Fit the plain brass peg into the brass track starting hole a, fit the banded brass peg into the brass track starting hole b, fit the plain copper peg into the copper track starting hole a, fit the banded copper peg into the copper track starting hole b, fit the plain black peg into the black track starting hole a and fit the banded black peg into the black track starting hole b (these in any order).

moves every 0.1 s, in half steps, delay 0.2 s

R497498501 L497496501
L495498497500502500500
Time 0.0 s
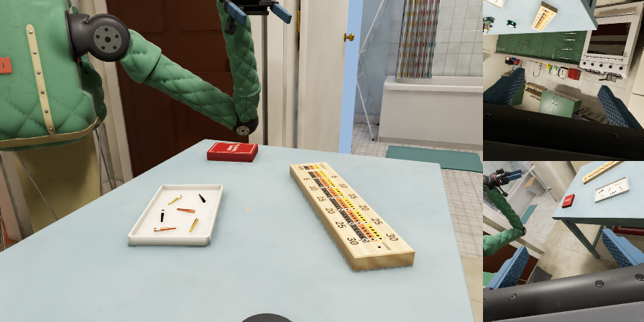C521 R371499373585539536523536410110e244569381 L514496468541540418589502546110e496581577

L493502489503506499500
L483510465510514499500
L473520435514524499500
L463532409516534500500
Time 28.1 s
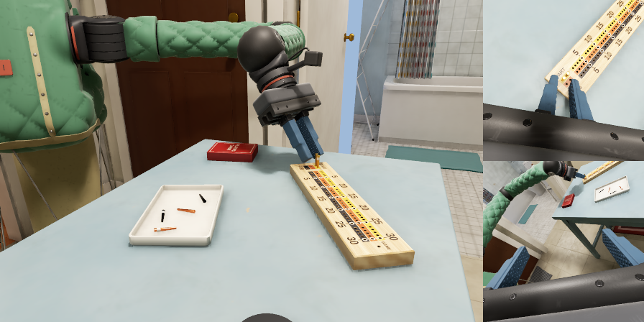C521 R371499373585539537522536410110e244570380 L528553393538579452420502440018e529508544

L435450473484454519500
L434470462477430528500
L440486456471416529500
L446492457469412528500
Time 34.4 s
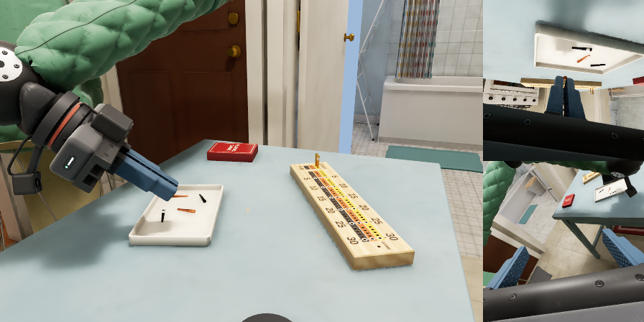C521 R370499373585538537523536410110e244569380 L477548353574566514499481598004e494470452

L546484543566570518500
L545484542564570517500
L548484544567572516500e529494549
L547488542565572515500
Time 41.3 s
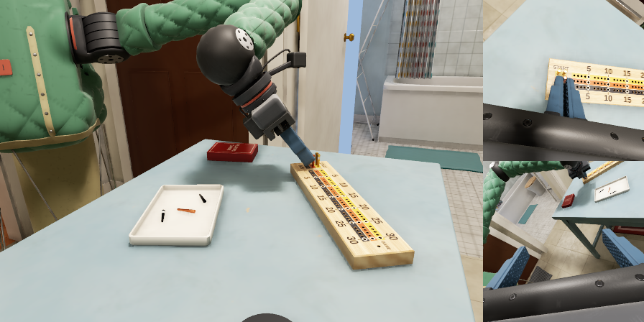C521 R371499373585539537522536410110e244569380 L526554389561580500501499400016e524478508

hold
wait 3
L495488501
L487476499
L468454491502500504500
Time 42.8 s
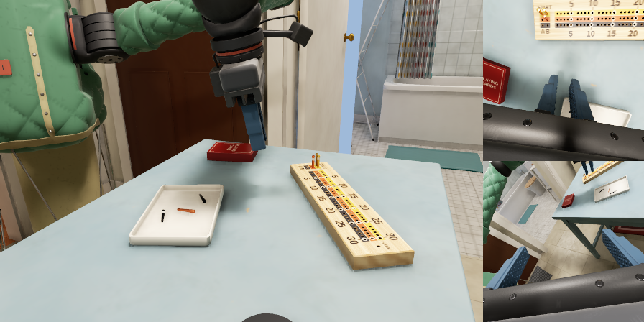C521 R371499373585539537522536410110e244569380 L501543375503599516486516402019e518477490

L431518451506512589500
L435530457503508578500
L444538465500504563500e475586436
L458540480499502537500e479558453
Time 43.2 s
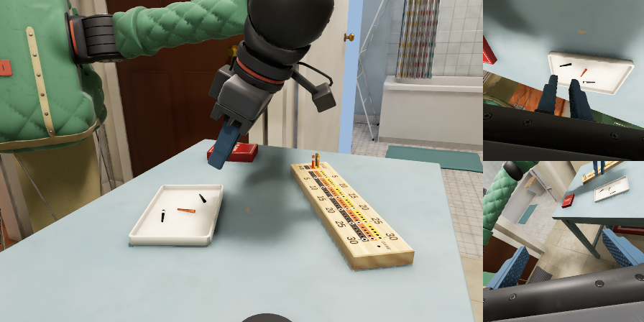C521 R371499373585539536522536410110e244569380 L487545365452584525468510406019e515489479

L472536493
L484524500
L492512502
L497504501
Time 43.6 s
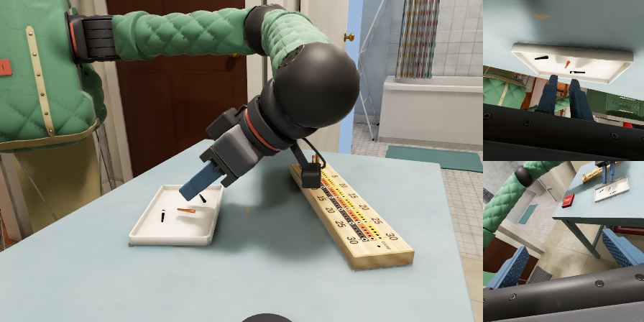C521 R371499373585539537522536410110e244569380 L479553360430566527465501406019e513501472

hold
hold
hold
hold
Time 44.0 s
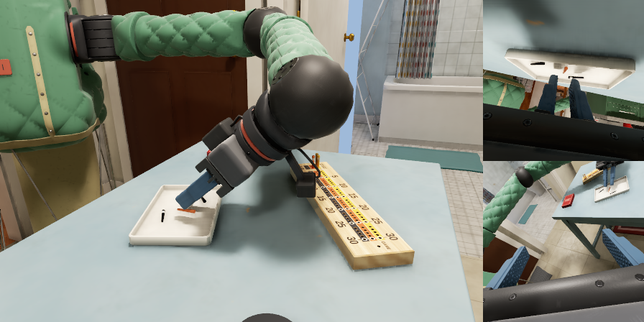C521 R371499373585539536522536410110e244569380 L478556360430566527465501406019e513502472

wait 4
L500502504499500502500
L500508504
L500512504
L497510501498500499500
L497508501
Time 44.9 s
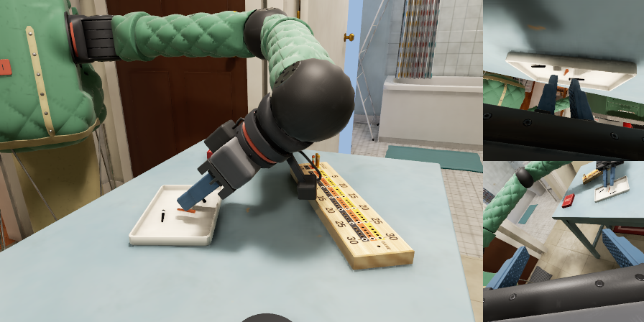C521 R371499373585539537522536410110e244569380 L478557360429565527465500406019e513503472

hold
hold
hold
hold
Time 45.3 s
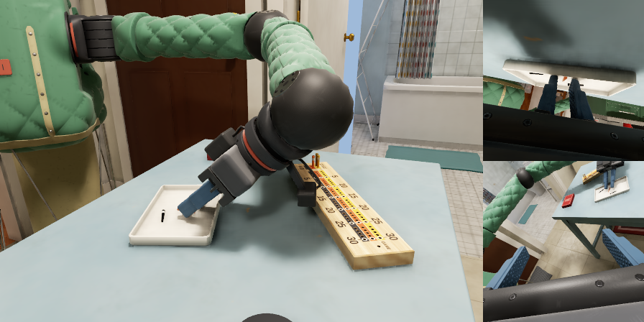C521 R371499373585539537522536410110e244569380 L478559360429566526465499406019e513504472

hold
L497498501
hold
hold
hold
L497496501500500500481
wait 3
L498496503
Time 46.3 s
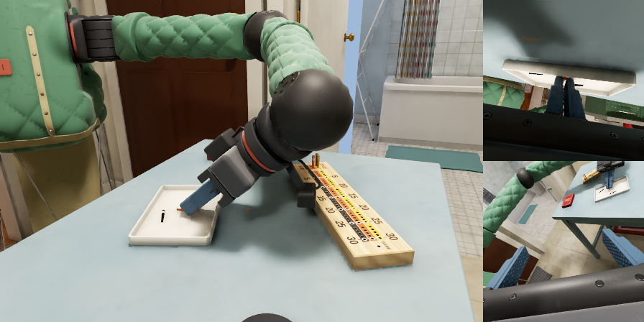C521 R371499373585539537522536410110e244569380 L478559360429566526465499406004e513504472

hold
hold
hold
hold
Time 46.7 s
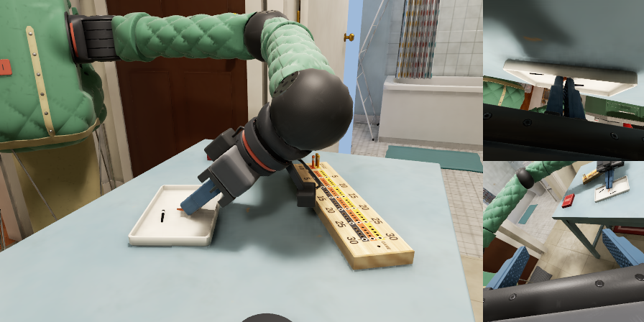C521 R371499373585539537522536410110e244569380 L478559360429566526465499406004e513504472

L499488502
L501474503499500497500
L514450513493502492500
L532432525485502482500e513458526
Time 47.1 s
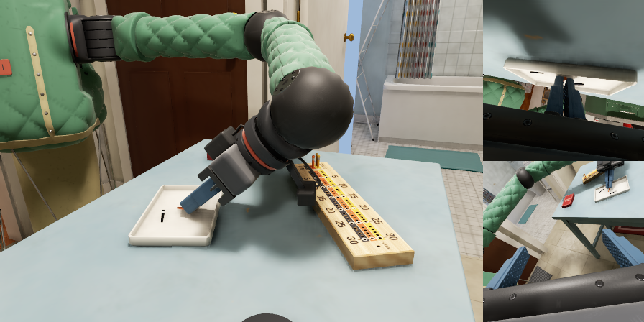C521 R371499373585539537522536410110e244569380 L478557360430566526465500406004e513503473

L555430541471504462500e526442562
L570442555460506442500e534438592
L574458559454508432500e534446608
L578468562453510426500
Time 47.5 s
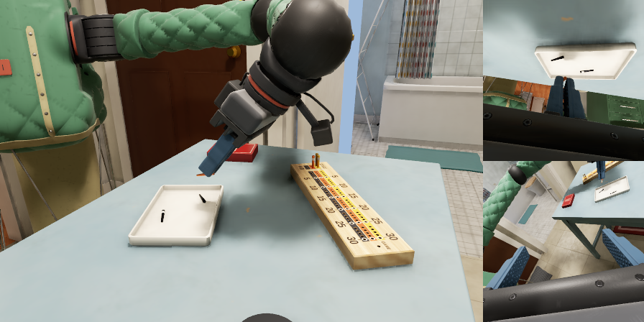C521 R371499373585539537523536410110e244569380 L487546367445582517462493408004e518495482

L576482561457512424500
L579486563460512418500
L578494562464512419500
L578502562468512421500
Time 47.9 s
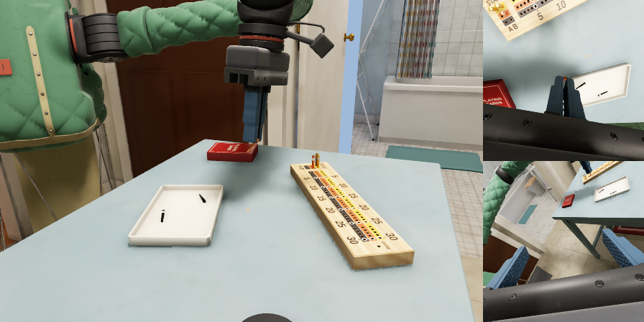C521 R371499373585539536522536410110e244569380 L503541379495599487449487415004e525485509

L574514552475508432500e508520574
L566526541482506448500e505524551
L549532524490504469500e503518527
L529534510
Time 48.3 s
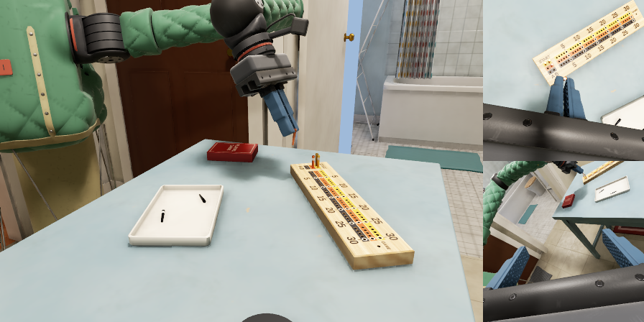C521 R371499373585539537522536410110e244569380 L521544392545582464438500421004e528489533

L513524501
L503510499
hold
L499498502
